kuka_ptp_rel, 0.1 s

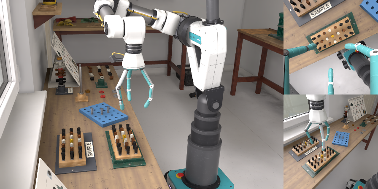R joints 116 9 -99 101 -74 81 61, 398 122 208, 0 0 -100, -87 -49 0, 89, tips 0 -52 200, 44 26 200, -44 26 200. Torso joints 245. Base. Camera 690 1234 700, -26 -89 -37, -96 27 2

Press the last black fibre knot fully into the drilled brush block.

END
